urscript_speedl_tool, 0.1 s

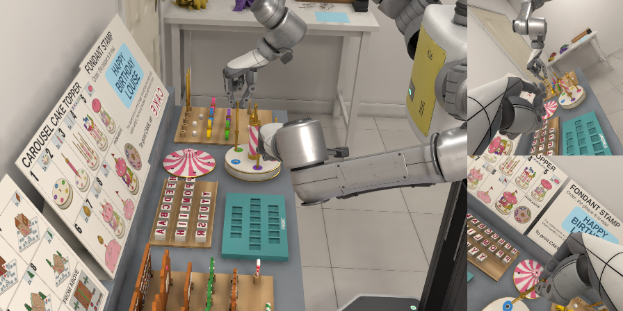R 30 655 1354, -4 100 0, -100 -4 -1, 0, tips 17 41 134, 18 58 135, 7 49 67, -11 47 60. L 105 631 1010, -8 94 33, 22 34 -91, 0, tips 27 -85 102, 31 -119 131, 5 -44 70, -10 -41 63. Base. Camera 1768, 2 51 86, 100 -3 0

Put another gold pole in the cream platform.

speedl(in_tool([-0.001, -0.002, 0.068, 0.00, 0.00, 0.00]), a=5) # right
rq_move(255) # right
set_thumb([0.000, 0.000, 0.000]) # right
set_index([0.000, 0.000, 0.000]) # right
set_middle([0.000, 0.000, 0.000]) # right
set_ring([0.000, 0.000, 0.000]) # right
speedl(in_tool([0.000, 0.000, 0.000, 0.00, 0.00, 0.00]), a=5) # left
rq_move(255) # left
set_thumb([0.000, 0.000, 0.000]) # left
set_index([0.000, 0.000, 0.000]) # left
set_middle([0.000, 0.000, 0.000]) # left
set_ring([0.000, 0.000, 0.000]) # left
set_base([0.000, 0.000, 0.00])
